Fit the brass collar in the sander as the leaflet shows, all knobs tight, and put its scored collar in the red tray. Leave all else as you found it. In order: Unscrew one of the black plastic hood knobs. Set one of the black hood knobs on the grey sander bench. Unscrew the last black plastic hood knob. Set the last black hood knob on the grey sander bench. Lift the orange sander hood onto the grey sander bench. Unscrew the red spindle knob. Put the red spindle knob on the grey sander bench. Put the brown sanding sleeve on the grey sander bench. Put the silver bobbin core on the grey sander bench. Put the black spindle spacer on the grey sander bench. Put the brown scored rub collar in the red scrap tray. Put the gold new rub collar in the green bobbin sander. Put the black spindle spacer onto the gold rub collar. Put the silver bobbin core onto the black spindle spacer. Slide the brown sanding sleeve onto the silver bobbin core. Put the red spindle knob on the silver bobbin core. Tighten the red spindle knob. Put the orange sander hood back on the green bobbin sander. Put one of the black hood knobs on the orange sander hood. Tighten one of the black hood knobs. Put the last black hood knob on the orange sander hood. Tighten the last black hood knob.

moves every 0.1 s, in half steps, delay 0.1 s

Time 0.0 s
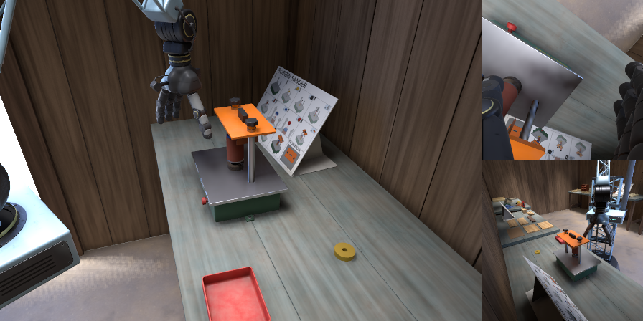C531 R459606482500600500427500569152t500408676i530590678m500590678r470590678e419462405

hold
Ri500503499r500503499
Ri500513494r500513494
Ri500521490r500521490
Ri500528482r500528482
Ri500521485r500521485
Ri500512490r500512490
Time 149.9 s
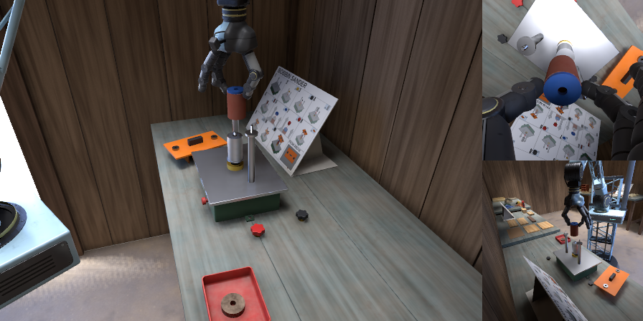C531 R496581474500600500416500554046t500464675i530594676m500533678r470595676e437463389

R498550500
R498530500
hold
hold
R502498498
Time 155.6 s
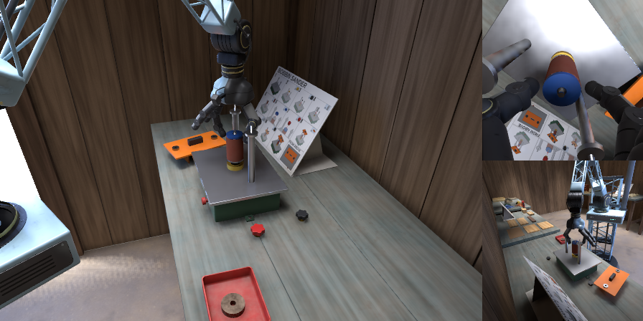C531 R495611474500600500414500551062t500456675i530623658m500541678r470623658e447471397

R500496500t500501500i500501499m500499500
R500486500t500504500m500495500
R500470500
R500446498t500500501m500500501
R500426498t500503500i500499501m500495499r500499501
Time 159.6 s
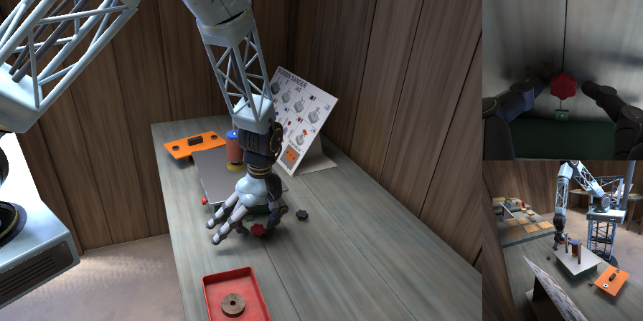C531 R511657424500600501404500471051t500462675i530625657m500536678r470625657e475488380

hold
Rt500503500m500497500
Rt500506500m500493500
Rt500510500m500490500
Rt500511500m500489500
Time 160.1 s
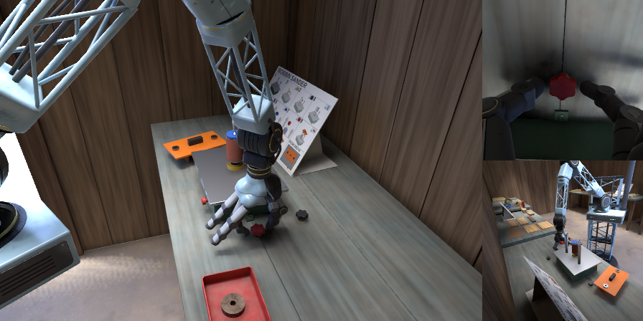C531 R510657424500600501404500471041t500466675i530625657m500531678r470625657e475488380

Rt500504499i500498501m500494498r500499501
Rt500499500i500500499m500499500r500499500
Rt500505499i500498502m500490497r500498502
Rt500512497i500495504m500481494r500495504
Rt500518494i500492506m500474490r500493505
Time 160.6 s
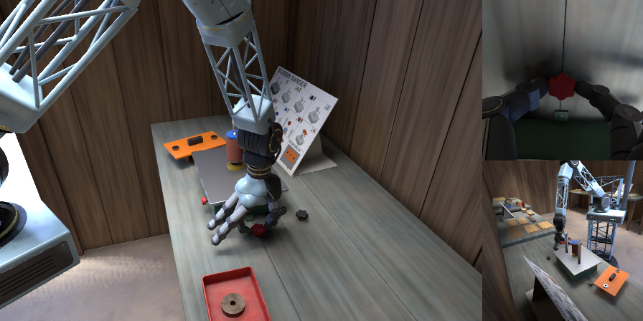C531 R510657424500600501404500471032t500470675i530623658m500525678r470621660e475488380

Ri500492506m500476491r500491507
Rt500517494i500492506m500475490r500492506
Ri500492505r500492505
Ri500492505r500492505
Ri500492505r500492505
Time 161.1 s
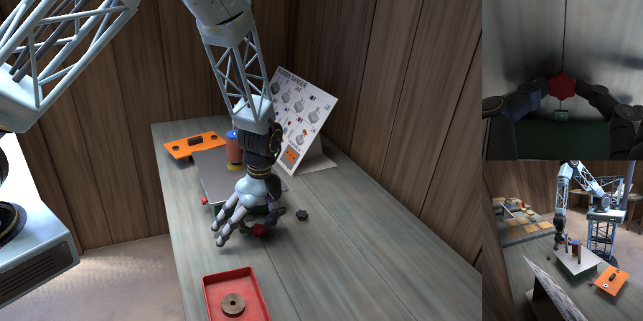C531 R510657424500600501404500471030t500472675i530609668m500525677r470609669e475488380

Ri500492504r500492505
R500492500i500493504m500475491r500492505
R500478500i500493504r500494503
R500454500
R500426502i500495503r500498501
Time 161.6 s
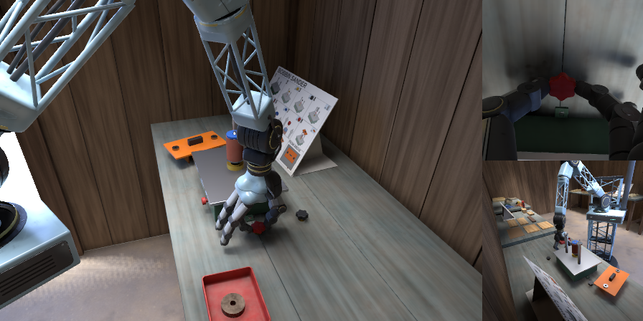C531 R510652424500600501404500471030t500472675i530600674m500525677r470599675e472485378

R501402504i500495503r500497501
R499386506
R498378510
R496376515498502500500
R495380521498510500500
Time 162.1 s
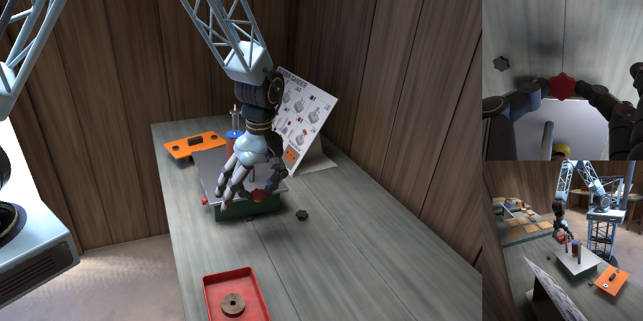C531 R510622426501600500404501472030t500472675i530595676m500525677r470596676e455470369

R494386527500524502500
R491396534500534502500
R489408538500536502500
R487420546500536502500
R485434551500536502500
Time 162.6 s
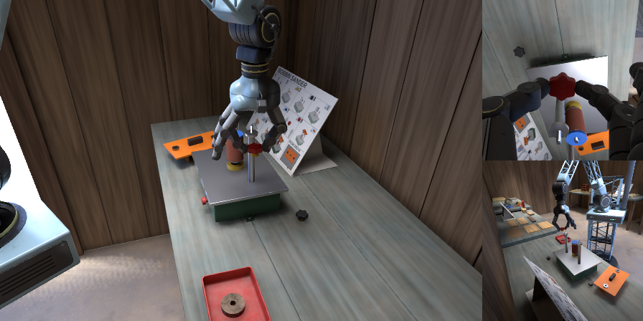C531 R507595436500600500400500500030t500472675i530595677m500525677r470596676e439460370

R484448557500534500500
R481462561500532500500
R479474566500532500500
R478488572500532500500
R475502578500530502500
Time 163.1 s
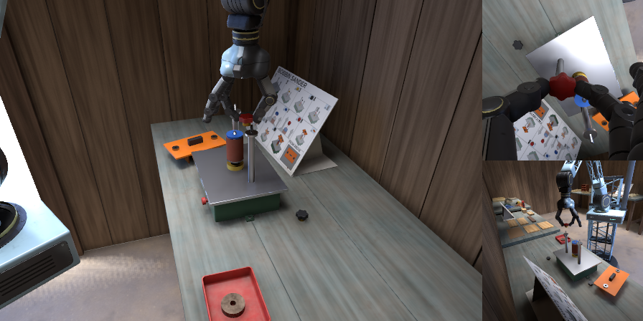C531 R502585453500600500405500532030t500472675i530595677m500525677r470596676e436460377

R474514583500530502500
R475522577500528500500
R477528564500520500500
R485534549502512500500
R491546532
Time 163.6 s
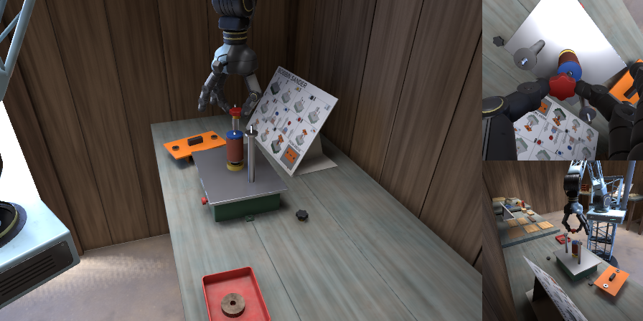C531 R496592471499600500414500552030t500472675i530595677m500525677r470596676e441465389

R494550517
R497544507
R500528500
hold
hold
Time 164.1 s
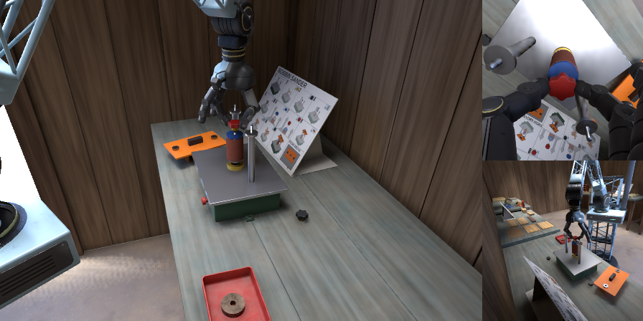C531 R495601474499600500414500552030t500472675i530595677m500525677r470596676e445468393

hold
R500500500
R500502500
R498506502
R498510502
R498508502
